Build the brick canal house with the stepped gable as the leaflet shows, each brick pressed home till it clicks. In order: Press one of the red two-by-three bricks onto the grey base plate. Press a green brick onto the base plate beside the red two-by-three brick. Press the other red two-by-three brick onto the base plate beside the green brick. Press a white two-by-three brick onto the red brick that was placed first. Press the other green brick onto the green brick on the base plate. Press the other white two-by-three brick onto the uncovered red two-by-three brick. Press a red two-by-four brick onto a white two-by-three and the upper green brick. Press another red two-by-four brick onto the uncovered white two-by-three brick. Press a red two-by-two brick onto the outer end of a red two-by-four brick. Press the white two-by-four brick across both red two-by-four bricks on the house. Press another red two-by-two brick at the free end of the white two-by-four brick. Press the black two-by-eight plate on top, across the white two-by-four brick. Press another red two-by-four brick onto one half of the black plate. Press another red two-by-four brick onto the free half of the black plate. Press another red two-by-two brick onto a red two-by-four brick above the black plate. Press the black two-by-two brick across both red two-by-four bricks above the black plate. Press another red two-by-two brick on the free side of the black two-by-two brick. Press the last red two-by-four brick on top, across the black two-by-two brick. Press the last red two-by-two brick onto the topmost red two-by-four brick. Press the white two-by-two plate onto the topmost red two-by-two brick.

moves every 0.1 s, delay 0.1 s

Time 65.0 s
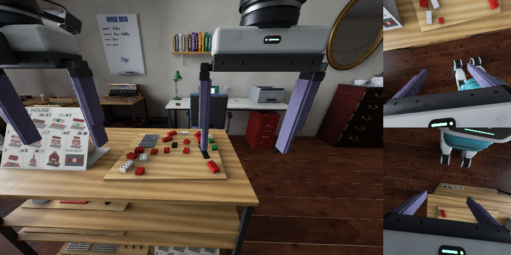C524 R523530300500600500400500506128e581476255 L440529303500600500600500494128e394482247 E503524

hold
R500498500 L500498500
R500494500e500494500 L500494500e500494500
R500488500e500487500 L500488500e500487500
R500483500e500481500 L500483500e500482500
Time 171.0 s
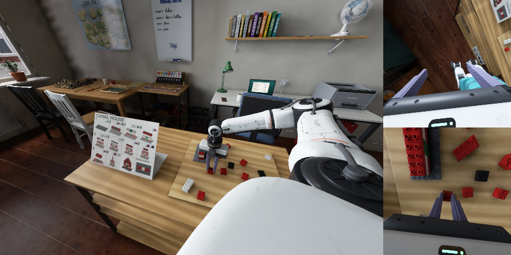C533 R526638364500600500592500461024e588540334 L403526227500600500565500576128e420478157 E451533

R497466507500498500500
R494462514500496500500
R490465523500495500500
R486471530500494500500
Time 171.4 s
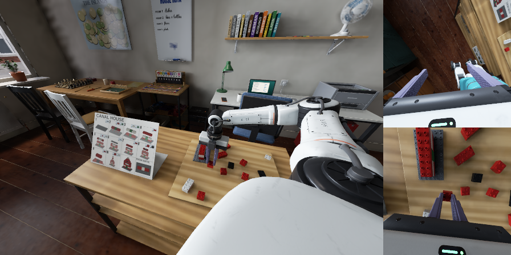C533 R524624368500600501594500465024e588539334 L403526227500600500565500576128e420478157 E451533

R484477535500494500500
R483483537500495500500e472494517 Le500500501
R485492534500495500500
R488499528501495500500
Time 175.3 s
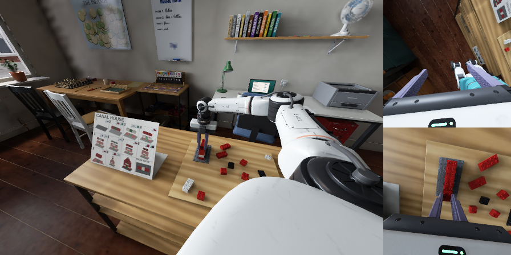C533 R515622389500600500597500477024e572539343 L403526227500600500565500576128e420478157 E451533

hold
hold
hold
R500498499
R498488497500501500500
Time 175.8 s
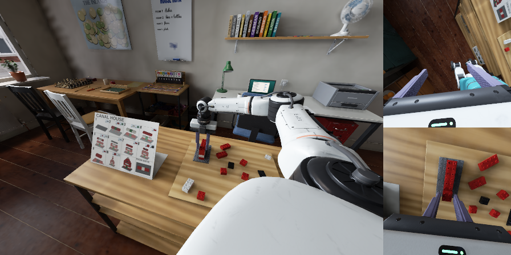C533 R515622389500600500597500476040e572539343 L403526227500600500565500576128e420478157 E451533

R495479491500503500488
R489480475500505500500
R484487461500506500500
R482498454500506500500
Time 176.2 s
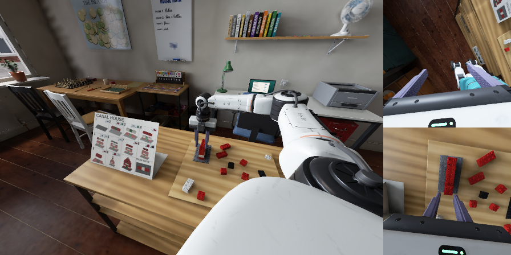C533 R511615381500600501596500471040e575537342 L403526227500600500565500576128e420478157 E451533

R481506453499505500500
R481512454499505500500
R481517455499506500500
R482521457499506500500
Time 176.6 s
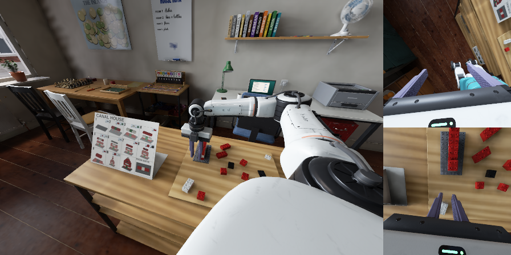C533 R503618361500600501593500464028e574539342 L403526227500600500565500576128e420478157 E451533

R484525460499506500500e485502507
R487527467499506500500
R490526476500505501500
R495522486500505500500
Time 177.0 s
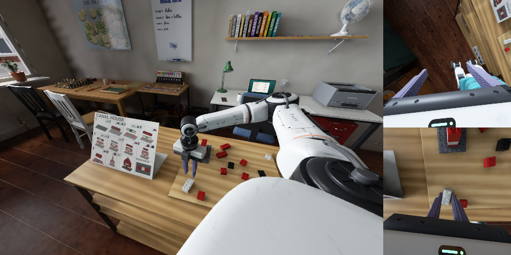C533 R497629345500600500589500455028e568540345 L403526227500600500565500576128e420478157 E451533

R497515494499505500500
R499507499
hold
hold
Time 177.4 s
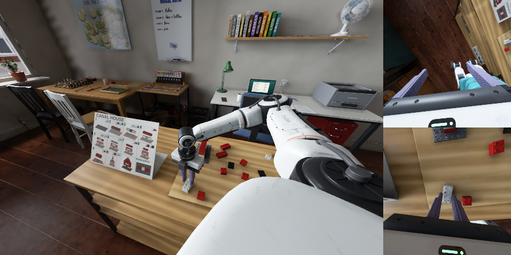C533 R496634343500600500587500451028e566542345 L403526227500600500565500576128e420478157 E451533

hold
R499504500500501500500
R499509500
R500511500
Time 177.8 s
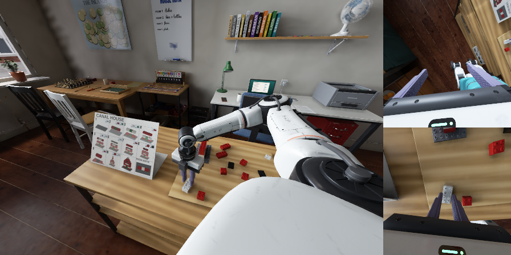C533 R495635343500600500587500450028e566542345 L403526227500600500565500576128e420478157 E451533

R500510500
R501506500
hold
R500502500500500500471
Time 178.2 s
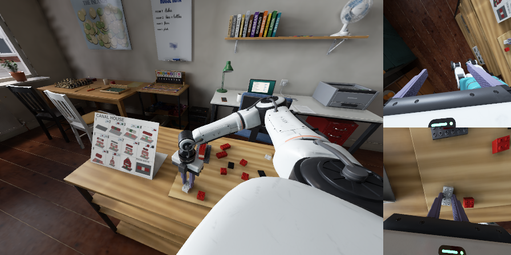C533 R495638343500600500587500450028e565543346 L403526227500600500565500576128e420478157 E451533

hold
hold
hold
hold
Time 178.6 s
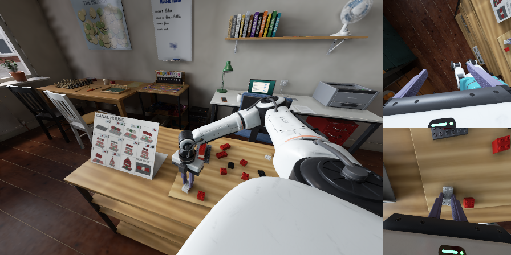C533 R495638343500600500586500450024e565543346 L403526227500600500565500576128e420478157 E451533

hold
R501490500
R502477502
R505469514500498500500
R510469527500495500500
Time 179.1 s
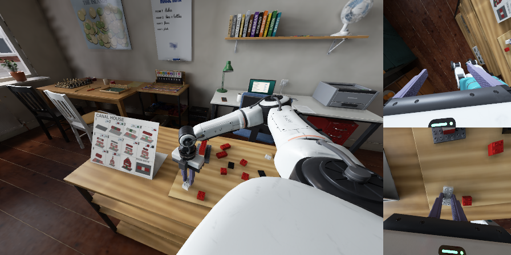C533 R496630345500600500587500451024e568541345 L403526227500600500565500576128e420478157 E451533

R514472536500494500500
R515476539500495500500
R515479541500495500500
R516481541500494499500
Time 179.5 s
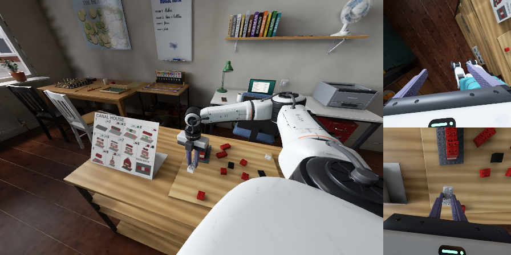C533 R502620359499600500590500457024e573539343 L403526227500600500565500576128e420478157 E451533

R516483542501494500500
R516485543501495500500
R517486543501495500500e495495501
R516488543501494500500e492494502
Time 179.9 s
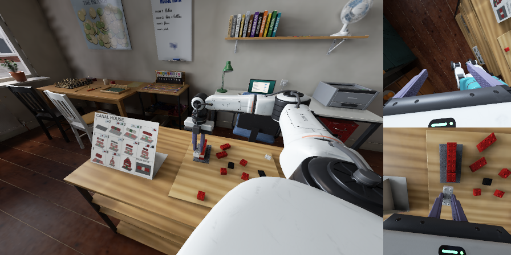C533 R509613378500600499594500465024e575538342 L403526227500600500565500576128e420478157 E451533

R516493545501494499500
R516498543501495499500
R513507535501495500500
R509516525501494500500
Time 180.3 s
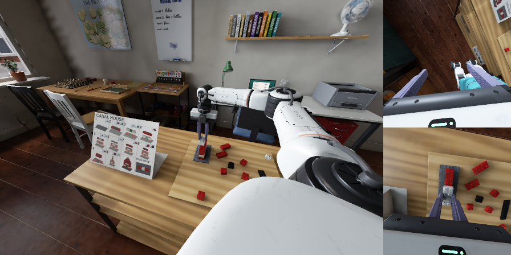C533 R516610396500600499596500473024e570536344 L403526227500600500565500576128e420478157 E451533

R505521513
R501520504
R500512500
hold
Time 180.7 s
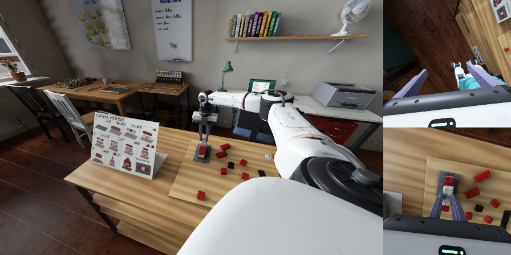C533 R518619401500600500597500477024e566539345 L403526227500600500565500576128e420478157 E451533

R500500500
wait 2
R500501499
R499503498
R499504497
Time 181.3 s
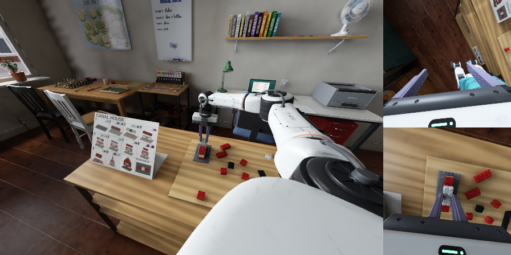C533 R518619401500600500597500477024e566539345 L403526227500600500565500576128e420478157 E451533

R499504498
R500503499
R500503500
R500503500
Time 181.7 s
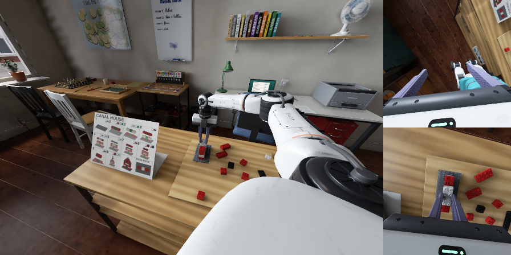C533 R517621400500600500597500477024e566539345 L403526227500600500565500576128e420478157 E451533

R500504500
R500506500
R500510500
R500513500
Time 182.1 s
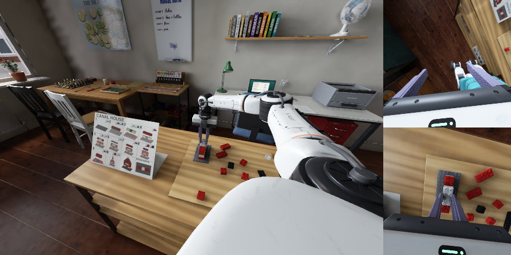C533 R517622401500600500597500477024e566540346 L403526227500600501565499576128e420478157 E451533

R500516500
R500515500
R500513500
R500508500
